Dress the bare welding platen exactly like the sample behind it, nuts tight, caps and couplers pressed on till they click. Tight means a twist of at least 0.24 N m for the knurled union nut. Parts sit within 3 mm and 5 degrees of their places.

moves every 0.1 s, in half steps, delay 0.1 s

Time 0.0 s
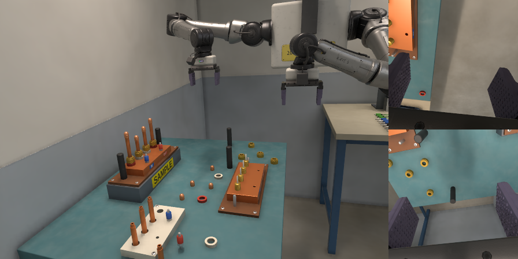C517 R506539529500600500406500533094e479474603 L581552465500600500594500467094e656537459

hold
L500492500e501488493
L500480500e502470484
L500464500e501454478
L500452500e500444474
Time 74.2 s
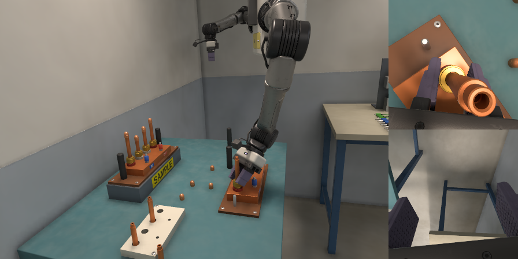C517 R524524684500600500507500600094e589459730 L524611451439576478464499593030e558501433

L499502507497582499500
L499500507498574501500
L501500506498570501500
L500500504498566501515
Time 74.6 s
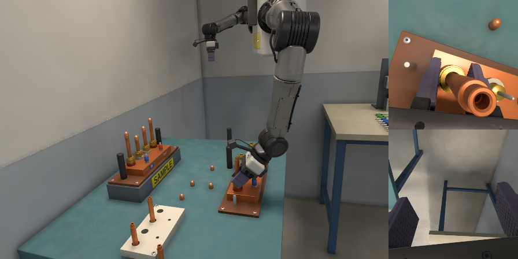C517 R524524684500600500507500600094e589459730 L524611452437576516524499597030e562496431

L502502504498546501511
L501502502498520501500
hold
L498500501498500501500
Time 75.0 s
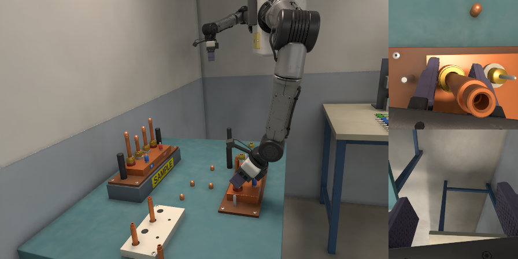C517 R524524684500600500507500600094e589459730 L524611452444576532549499587034e562496431

hold
hold
hold
L499500498500476500500
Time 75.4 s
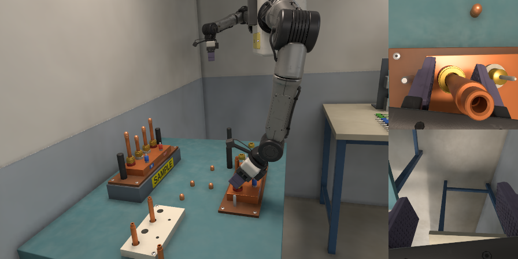C517 R524524684500600500507500600094e589459730 L524611452444576532549500587041e562495431

L499500498500450500500
L501500497500434500500
L498500496500430500500
L498502494500428500500
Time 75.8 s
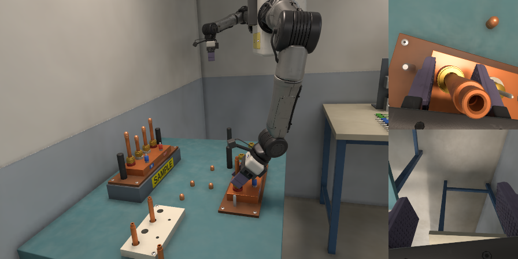C517 R524524684500600500507500600094e589459730 L524611452437576514522500598041e563496431

L500502496500416500500
L502502495500402500500
L503500492499392498500
L504500494499384498500e461536521
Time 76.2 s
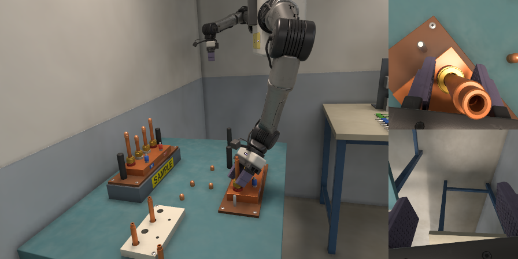C517 R524524684500600500507500600094e589459730 L524611451443576470453500588041e560501432

L505500496500380500500
L506502498500380500500
L507500495500380500500
L506500498498380501500e464522522
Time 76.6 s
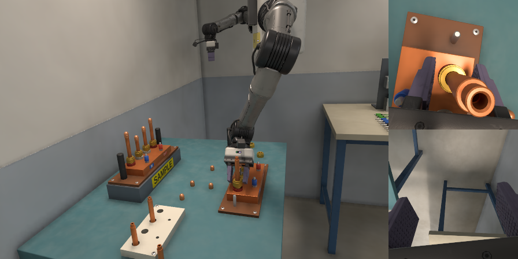C517 R524524684500600500507500600094e589459730 L525611450486577437403500522041e553508437

L504500500498380501500
L503500501500380500500
L503498501500378500500
L503498503500380500500
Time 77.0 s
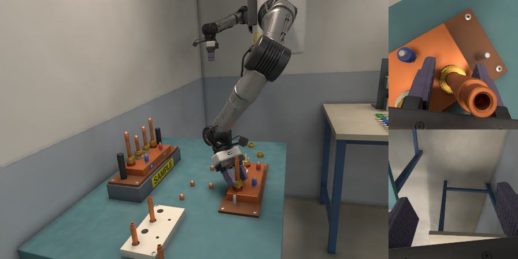C517 R524524684500600500507500600094e589459730 L526611450539576449420500440041e547512440

L502500506500392500480
L502500506500416500500e500500500
hold
L500500500500514500500
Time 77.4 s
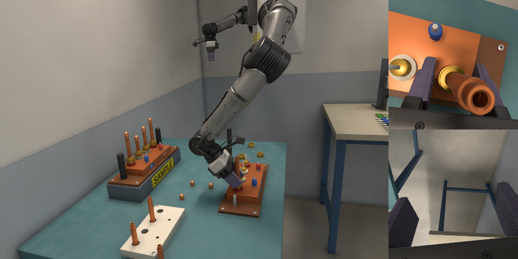C517 R524524684500600500507500600094e589459730 L527611451563576485478500403039e547513441

L499502498500562500500
L498502494500596500500
L495502493500614500500
L495502493500620500500
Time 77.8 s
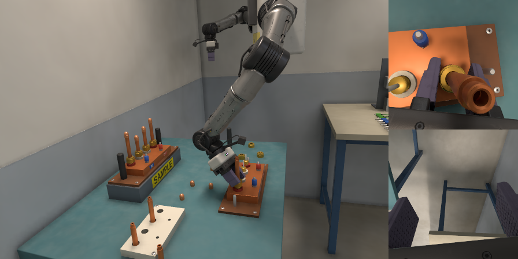C517 R524524684500600500507500600094e589459730 L526611450549576458435500424031e546512441

L493502494500622500500e511488489
L492502497500620500500
L492502497500620500500
L491502499500620500500
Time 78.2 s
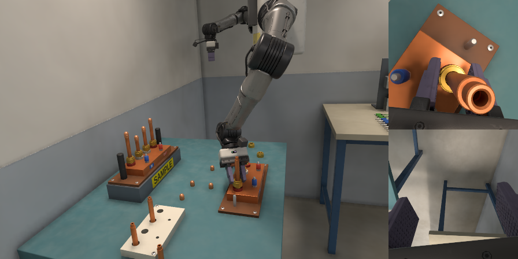C517 R524524684500600500507500600094e589459730 L525611450499576435400500501031e549510439

L492502501500622500500
L493502503500620500500
L493502505499618498500
L493502505499614498500
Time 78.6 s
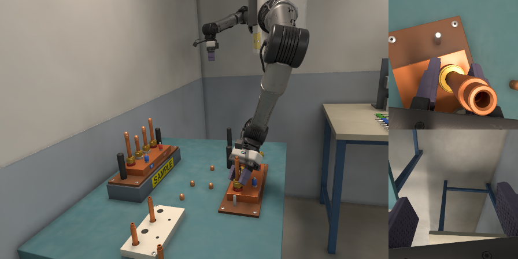C517 R524524684500600500507500600094e589459730 L524611450450576459436499577031e557504434

L496502506497606499500e521468487
L496502506497592499500
L496502506497580499500
L498502505498574501500
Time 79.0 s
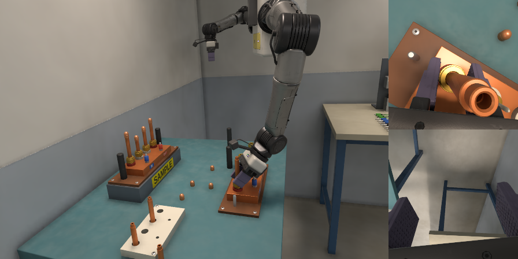C517 R524524684500600500507500600094e589459730 L524611451435576503503499600031e562498431

L498500505498568501500
L500502504496560502514
L500502504496538502510
L499502503498516501500
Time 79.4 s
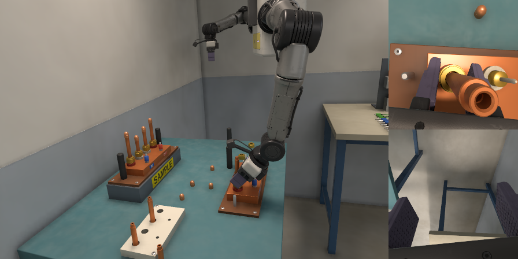C517 R524524684500600500507500600094e589459730 L524611452443576531547499588031e564496431

hold
hold
hold
hold
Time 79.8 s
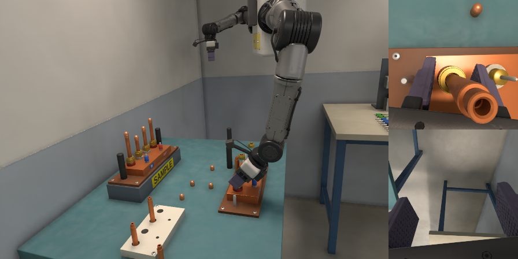C517 R524524684500600500507500600094e589459730 L524612452444576532549500587041e563496431

hold
L499498498500474500500
L497498499500448500500
L499500498500436500500
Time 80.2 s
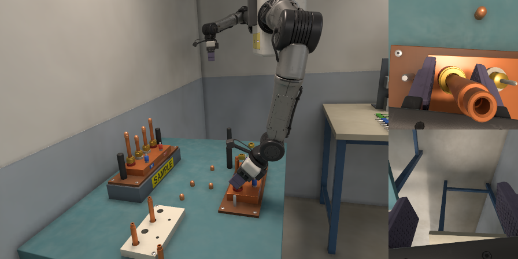C517 R524524684500600500507500600094e589459730 L524611452440576525538500592041e564496431

L498500496500432500500e489510505
L499500494500428500500
L499502494500416500500
L502504495499402498500
